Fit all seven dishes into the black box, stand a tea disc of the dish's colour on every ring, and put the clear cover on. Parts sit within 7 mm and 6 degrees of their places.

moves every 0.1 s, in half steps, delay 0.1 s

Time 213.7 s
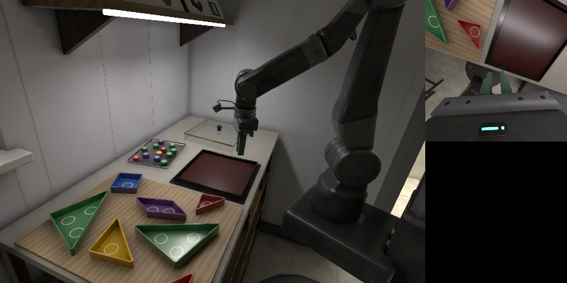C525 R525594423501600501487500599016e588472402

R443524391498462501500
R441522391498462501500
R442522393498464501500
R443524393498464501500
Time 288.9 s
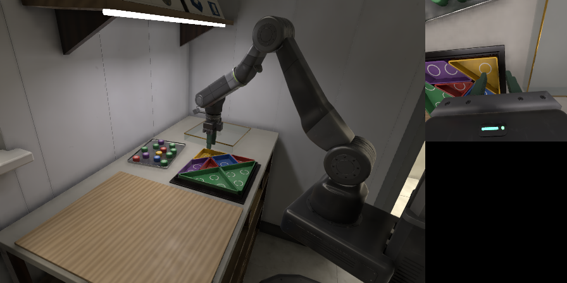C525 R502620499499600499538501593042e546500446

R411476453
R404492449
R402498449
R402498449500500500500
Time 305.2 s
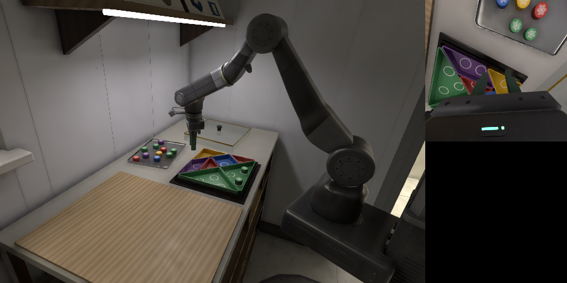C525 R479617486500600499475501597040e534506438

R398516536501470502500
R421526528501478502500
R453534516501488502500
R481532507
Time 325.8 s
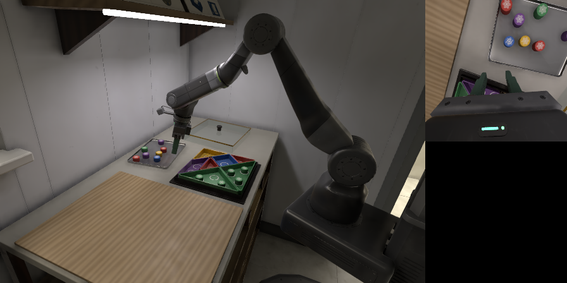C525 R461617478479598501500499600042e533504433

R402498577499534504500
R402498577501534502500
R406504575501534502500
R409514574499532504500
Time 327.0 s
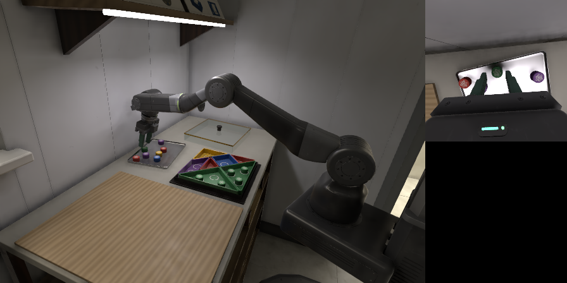C525 R427626503478597509538500592042e512544445

hold
hold
hold
R504496499
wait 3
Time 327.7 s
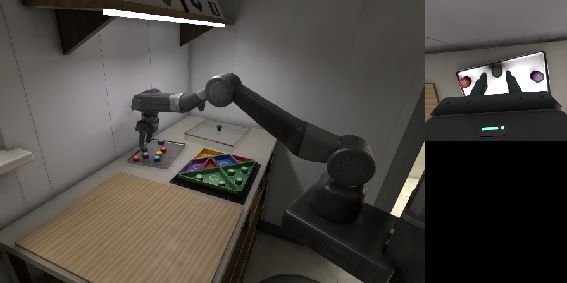C525 R427626503478597509538500592042e512543445

R501512504
R499526504501500502500
R499530504
R503524501
R504512499
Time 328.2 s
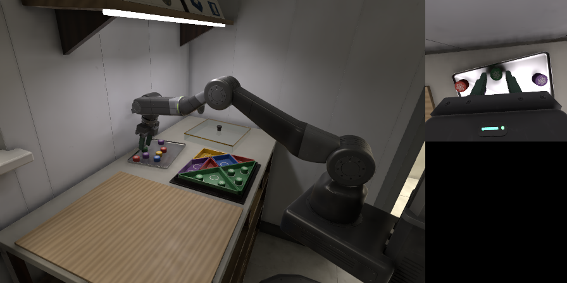C525 R426631504477597509538500592042e511547446

R502502499
hold
hold
R504498499500500500483
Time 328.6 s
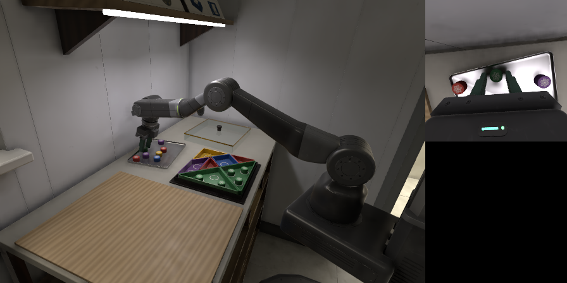C525 R427633504477597509538500592042e511547446

hold
hold
hold
hold
hold
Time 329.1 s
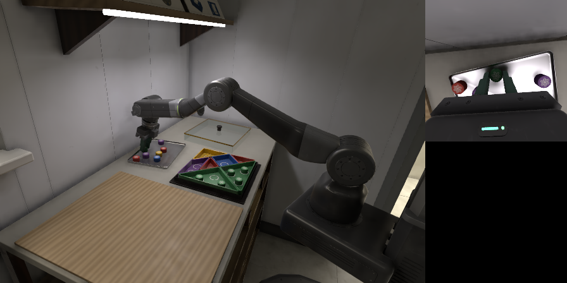C525 R427633504477597509538500592029e511547446

R502492499
R502468499
R508442497
R533424480500498500500
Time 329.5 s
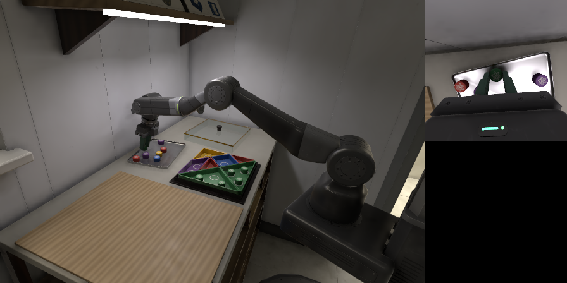C525 R427626504477597509538500592029e512543446

R563424461500496500500
R588444444500496500500
R604476434
R609494430499496498500
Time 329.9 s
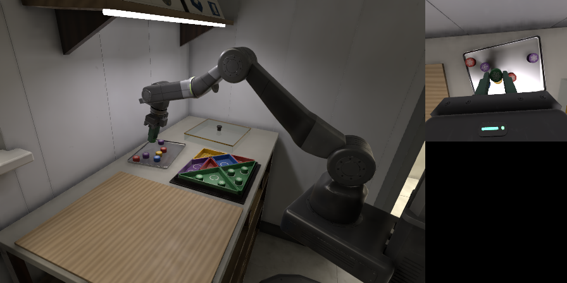C525 R441615495476597509536500593029e521522441

R611498430499496498500
R611500430499496498500
R611500430499496498500
R611500430500496500500
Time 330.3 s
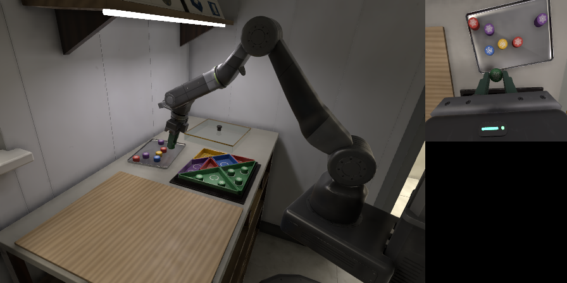C525 R468615478476597509533500594029e539498430

R610500428500496500500
R608498428497496499500
R609500430497496499500
R610506432499496498500
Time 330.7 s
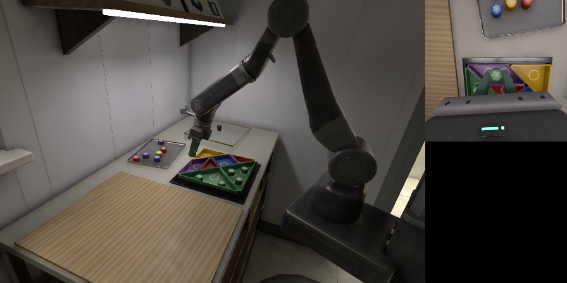C525 R492615463475597507530500595029e553486422

R602514435499496498500
R576530450
R547546471
R521554486
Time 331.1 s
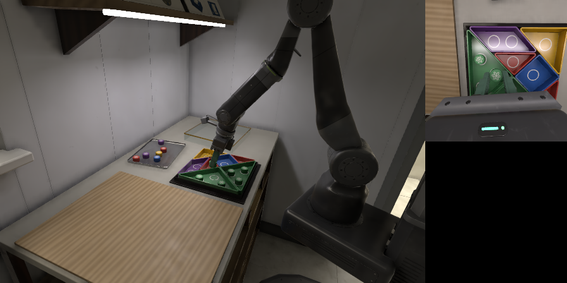C525 R509621452476597507529500596029e557484419

R505548496
R502536499
R502524499
R502512499
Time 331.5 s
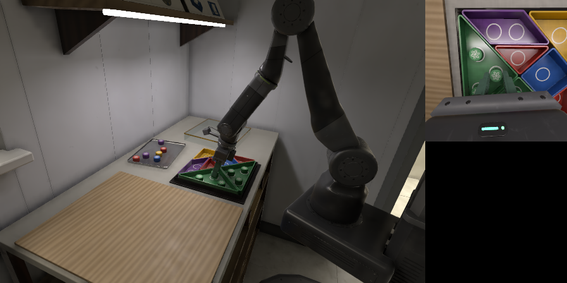C525 R509629452476597507529500596029e551487421

hold
hold
hold
R500498500500500500513
hold
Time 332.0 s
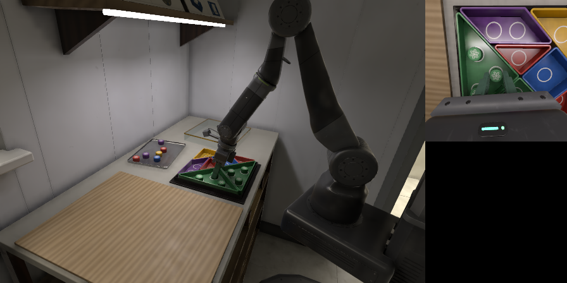C525 R509630452476597507529500596029e549488421

hold
hold
hold
hold
hold
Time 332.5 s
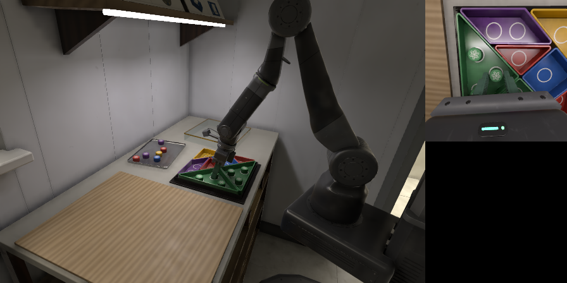C525 R509630452476597507529500596042e549489421

hold
R503484501
R501456502
R484440516498510501500
R456438543496526499500
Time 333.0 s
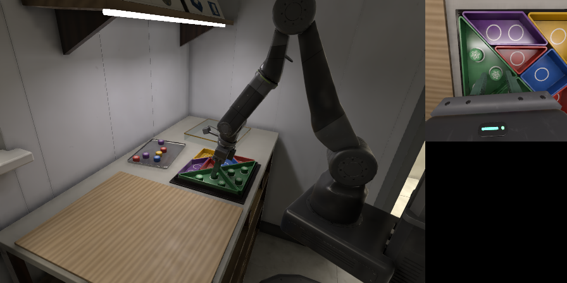C525 R509624452476597507529501596042e555485419

R428454567492538496500
R416476580490546495500
R411494584490548495500
R409498585490548495500
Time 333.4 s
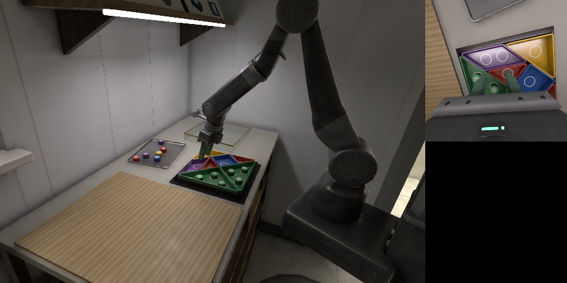C525 R493616467481598507557505582042e549490426

R411500584490548495500
R413500583491548493500
R411498584493548492500
R411498584493548492500
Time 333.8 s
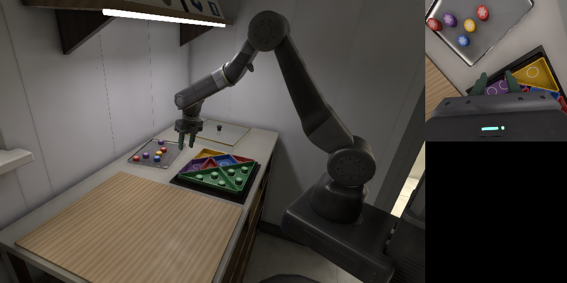C525 R475617483488599505580506560042e538501434

R414504581493544492500
R418510575493540492500
R433520562493534492500
R458532542496522495500
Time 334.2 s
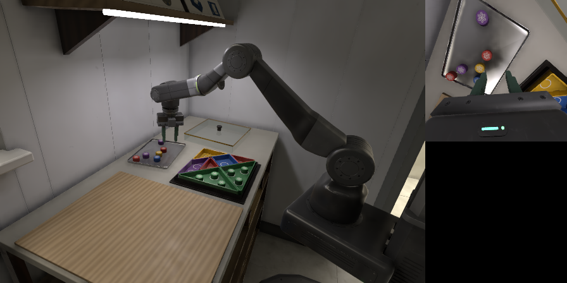C525 R454619502499600501597501526042e520530448

R478536522500510500500
R492522507
R498510501501500502500
R502504499
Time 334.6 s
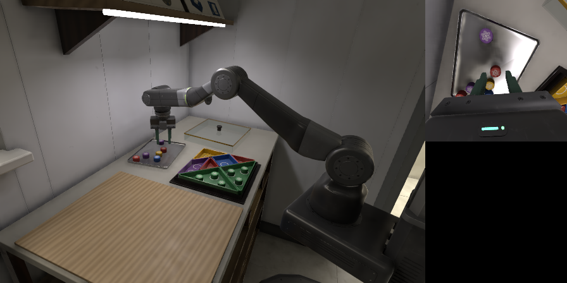C525 R449625506500600500598500518042e517538450

R502504499
hold
hold
hold
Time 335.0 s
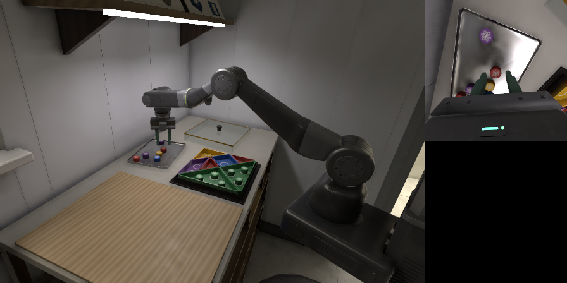C525 R449626506500600500598500519042e517538450

R500512500
R500526500
R502530499
R502522499
R502512499
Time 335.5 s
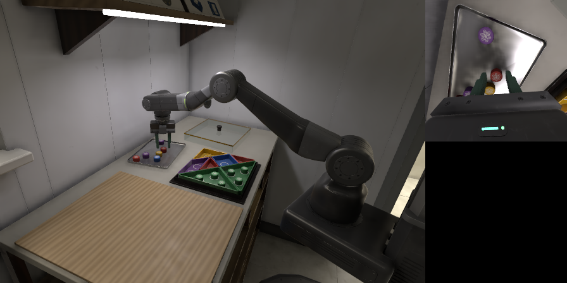C525 R449632507500600500598500519042e516542451

hold
hold
hold
R502498499500500500483
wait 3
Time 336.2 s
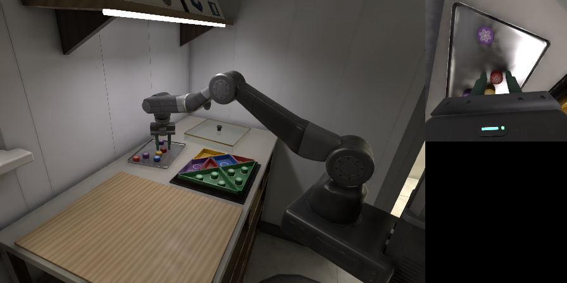C525 R448633507500600500598500519042e515542451

hold
hold
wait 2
R504482501
R504456501
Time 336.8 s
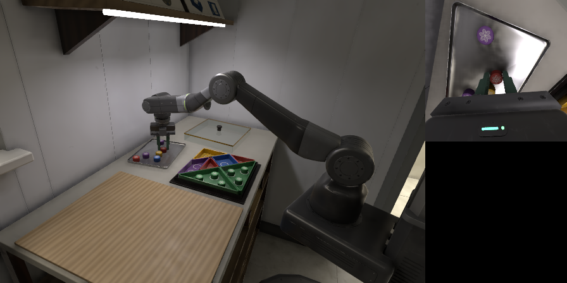C525 R449632507500600500598500519029e516541451

R520432495500504500500
R550420485500512500500
R583432477500516500500
R606460471500520500500
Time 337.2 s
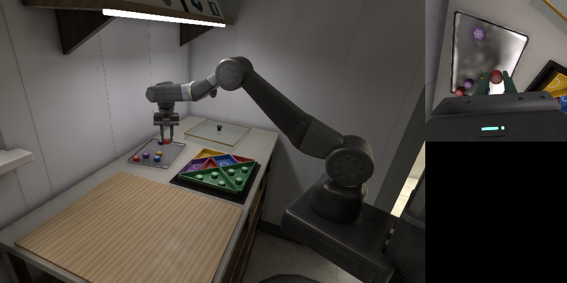C525 R458617504500600500599500511029e524523447

R618484469499522498500
R622494468499522498500
R623498465500522500500
R623500465500522500500
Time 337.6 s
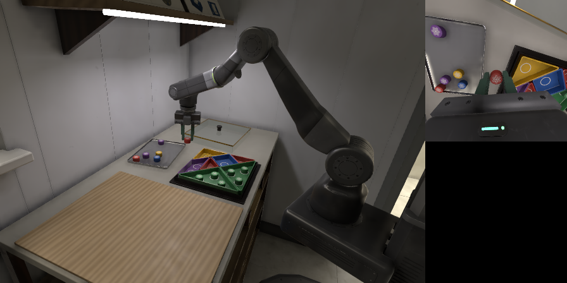C525 R481615498500600500600500497029e535508444

R623500465499522498500
R622498466499522498500
R622498466499520498500
R623498465500520500500
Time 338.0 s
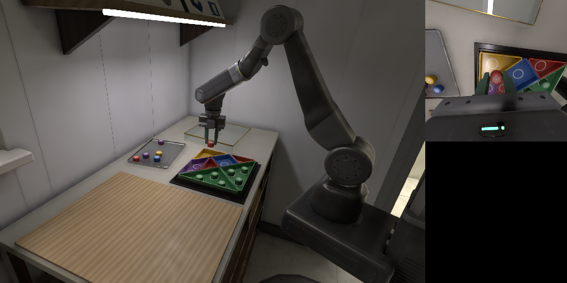C525 R511615490500600500598500478029e553492439

R622502466500522500500
R620510467499520498500
R597524475499516498500
R562540483500510500500
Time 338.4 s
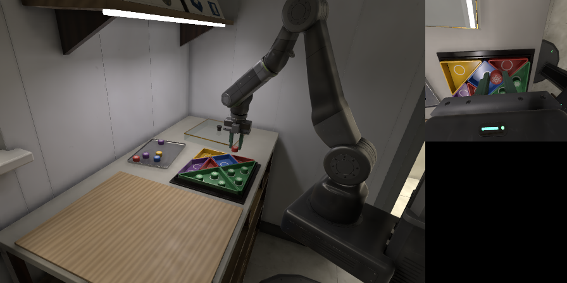C525 R536618484500600500593500464029e565485437

R531550491
R511550496
R503540497
R499528498
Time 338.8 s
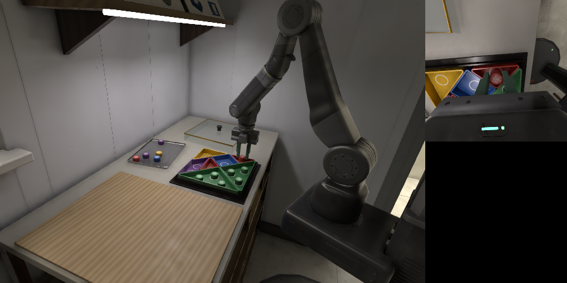C525 R540628483500600500593500463029e560489442

R500516500500500500500
R502506499
hold
hold
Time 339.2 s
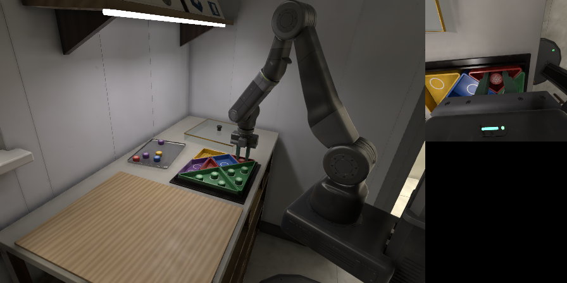C525 R540631483500600500593500463029e559490443

hold
hold
hold
R499500498
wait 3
R500498500500500500510
R500498500500500500505
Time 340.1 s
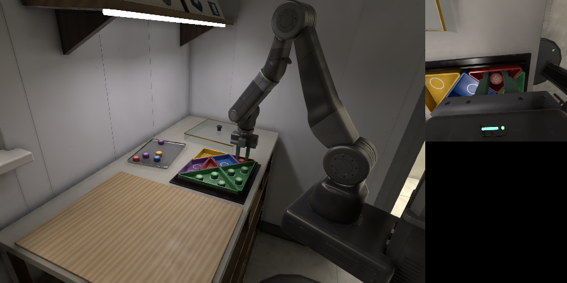C525 R540631483500600500593500463029e559491443

hold
hold
hold
R501500497
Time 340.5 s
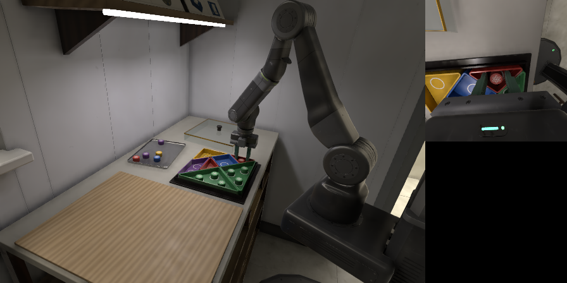C525 R540631483500600500593500463034e559491443

hold
hold
R502484499
R500458500
R478440499500498500500
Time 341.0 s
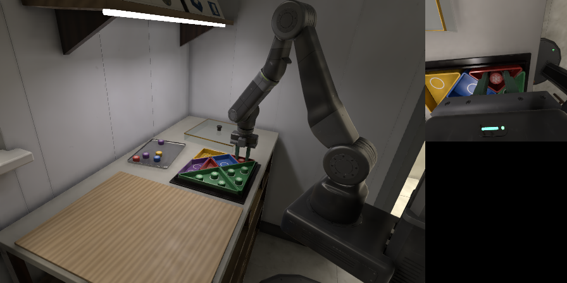C525 R540628483500600500593500463034e561488441

R441438500500492500500
R404452499500488500500
R386474500500484500500
R380492502500484500500
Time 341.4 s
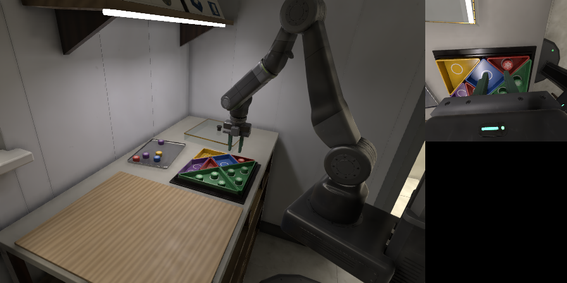C525 R524617483500600500595500469034e558488435

R378498502500484500500
R377500500500484500500
R377500500499484503500
R378500502499484503500
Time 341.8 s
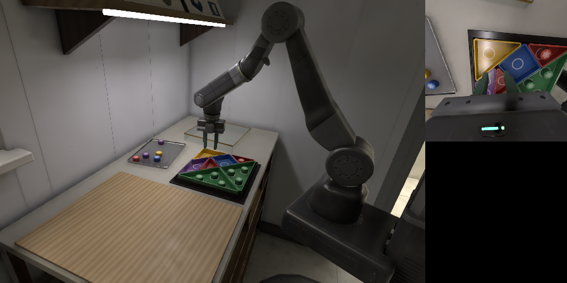C525 R497617483501600500598499481034e544496436

R378498502501484502500
R377498500501484502500
R378498502501484502500
R382506503500484500500
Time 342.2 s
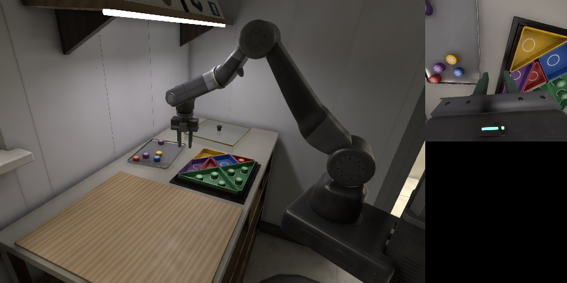C525 R470617483500600500600500493034e529509436

R386514502501486502500
R407526501501490502500
R445536500501494502500
R477534502
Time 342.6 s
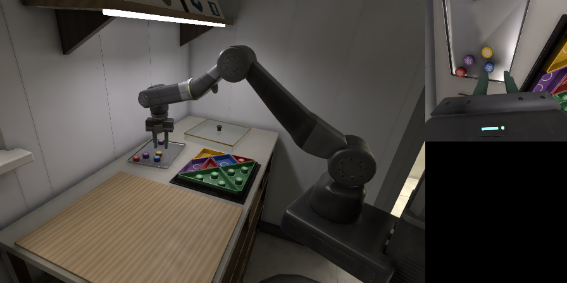C525 R447621483501600500600499502034e517526437

R494520502
R500510500
R502504499
R502502499
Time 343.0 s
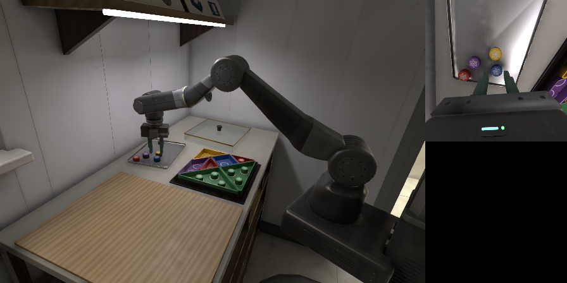C525 R445626483500600500600500503034e516529437

hold
hold
hold
R504498501500498500500
R504498501500498500508
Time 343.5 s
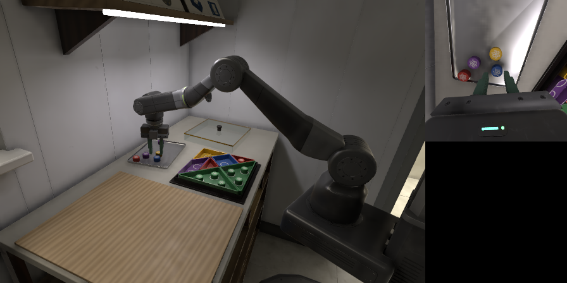C525 R445626483500600500600500503034e516529437

hold
hold
hold
R502500499
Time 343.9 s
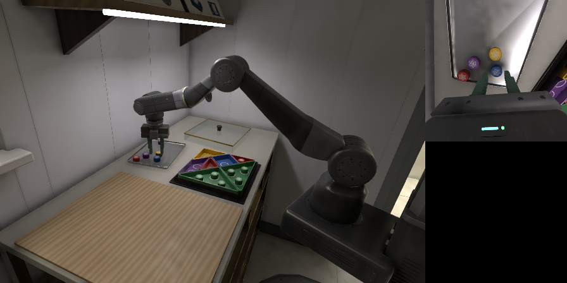C525 R445626483500600500600500504042e516529437

R502512499
R502526499
R504528501
R504522501
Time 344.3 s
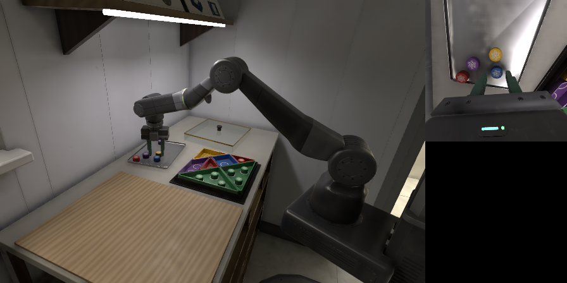C525 R445630483500600500600500504042e515531438

R502510499
R502502499
hold
hold
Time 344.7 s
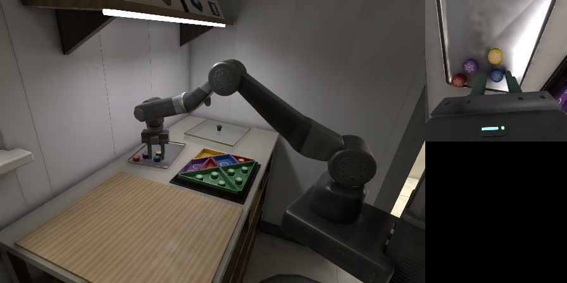C525 R445633483500600500600500504042e514532438

hold
hold
R504498501
hold
hold
hold
R502498499500500500483
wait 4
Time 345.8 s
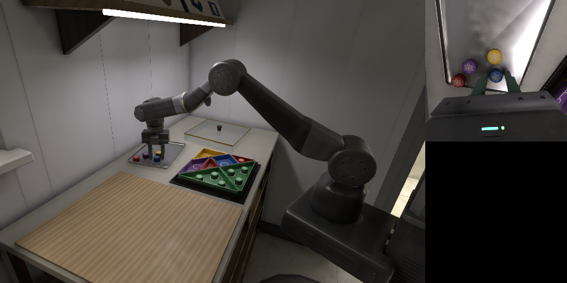C525 R445633483500600500600500504029e514532438

hold
R503484501
R503458501
R518434498
R547422496
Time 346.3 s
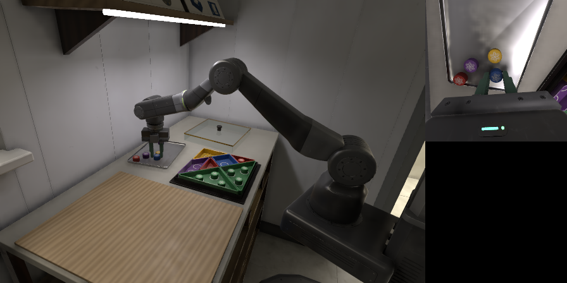C525 R446627484500600500600500504029e517526437

R578432494
R604458493
R618482493
R622494491
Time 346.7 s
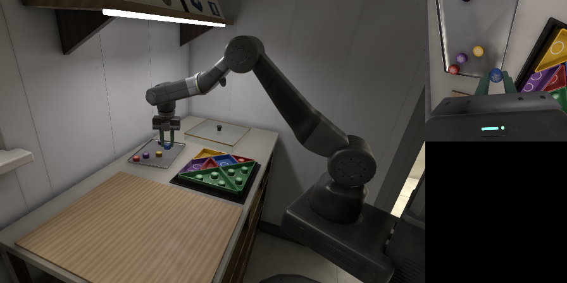C525 R464615482500600500600500504029e531508435

R622498491
R622498491
R621498489
R621498489
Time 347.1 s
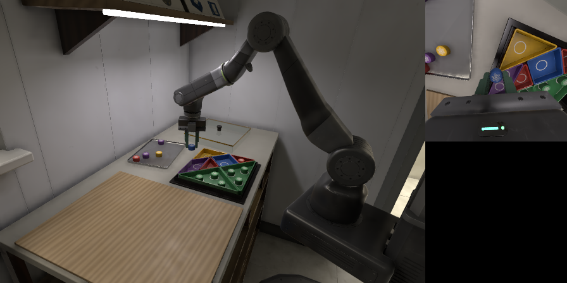C525 R490615481500600500600500504029e545495434

R619504490499502498500
R616514491
R593526493
R556540495500500500500
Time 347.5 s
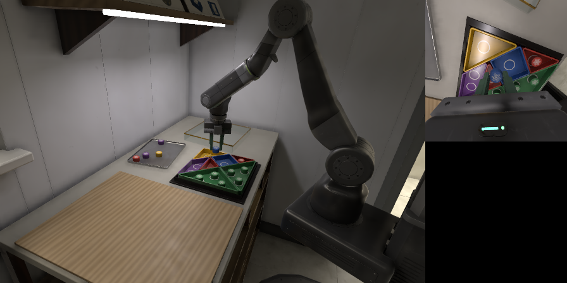C525 R513617479500600500600500503029e554489433

R525548498
R508548497
R501538497
R501526497
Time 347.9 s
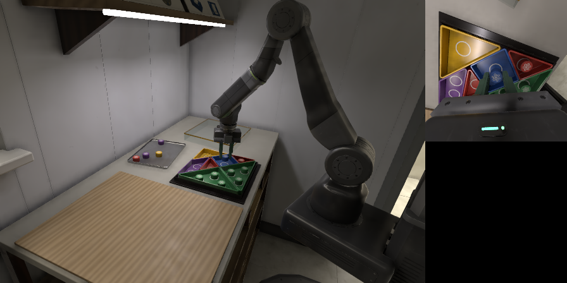C525 R521628479500600500600500503029e551493438

R502516499
hold
hold
hold
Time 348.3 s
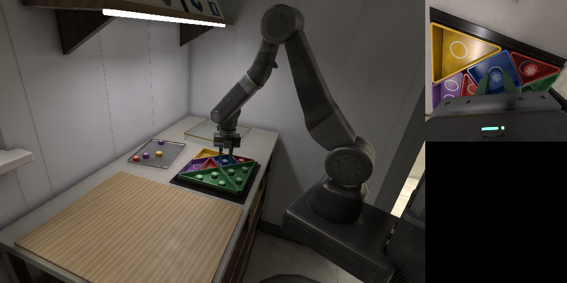C525 R521631479500600500600500503029e550494439

hold
hold
R499498498
hold
hold
R502500499
hold
R502500499500500500510
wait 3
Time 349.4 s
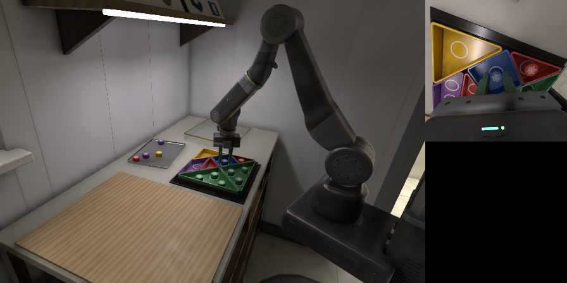C525 R521631479500600500600500503029e550494439

hold
hold
R501492497
R499470498
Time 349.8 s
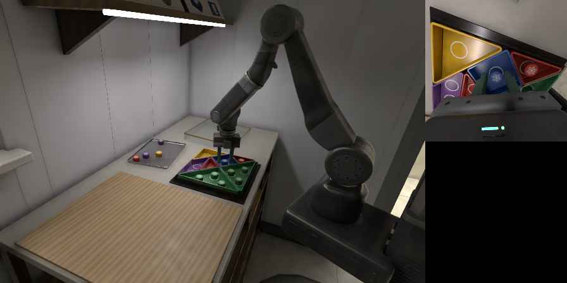C525 R520630479500600500600500503039e550494439

R494448500500498500500
R458438502501488502500
R418442501503478503500
R391462502503472503500
